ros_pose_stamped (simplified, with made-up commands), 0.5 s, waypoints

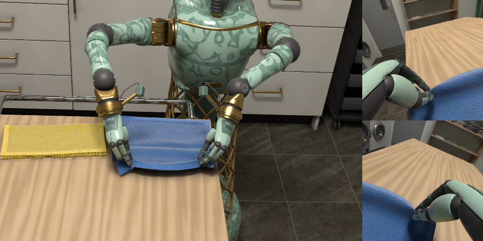R 568 -257 896, 13 39 -91, 98 -17 7, 0, tips 13 35 106, 14 47 107, 5 37 53. L 566 -75 897, 15 -54 -83, -98 -16 -7, 0, tips 14 -33 103, 15 -47 104, 6 -38 53. Camera 1692 -258 1869, -79 9 -60, 5 100 7
right_pose: {position: {x: 0.5675, y: -0.2567, z: 0.8957}, orientation: {x: -0.742, y: -0.636, z: -0.180, w: 0.109}}
right_gripper: {position: 0.0000}
right_thumb: {thumb_x: 0.0134, thumb_y: 0.0347, thumb_z: 0.1057}
right_index: {index_x: 0.0136, index_y: 0.0475, index_z: 0.1065}
right_middle: {middle_x: 0.0055, middle_y: 0.0374, middle_z: 0.0529}
left_pose: {position: {x: 0.5663, y: -0.0755, z: 0.8970}, orientation: {x: 0.722, y: -0.626, z: 0.245, w: 0.164}}
left_gripper: {position: 0.0000}
left_thumb: {thumb_x: 0.0141, thumb_y: -0.0329, thumb_z: 0.1035}
left_index: {index_x: 0.0146, index_y: -0.0470, index_z: 0.1041}
left_middle: {middle_x: 0.0057, middle_y: -0.0380, middle_z: 0.0528}

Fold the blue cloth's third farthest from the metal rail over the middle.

right_pose: {position: {x: 0.5057, y: -0.2587, z: 0.9010}, orientation: {x: -0.731, y: -0.640, z: -0.229, w: 0.061}}
right_thumb: {thumb_x: 0.0143, thumb_y: 0.0554, thumb_z: 0.0977}
right_index: {index_x: 0.0170, index_y: 0.0270, index_z: 0.0984}
right_middle: {middle_x: 0.0055, middle_y: 0.0376, middle_z: 0.0524}
left_pose: {position: {x: 0.5039, y: -0.0737, z: 0.9004}, orientation: {x: 0.723, y: -0.643, z: 0.240, w: 0.075}}
left_thumb: {thumb_x: 0.0141, thumb_y: -0.0459, thumb_z: 0.0985}
left_index: {index_x: 0.0157, index_y: -0.0360, index_z: 0.0996}
left_middle: {middle_x: 0.0057, middle_y: -0.0377, middle_z: 0.0534}
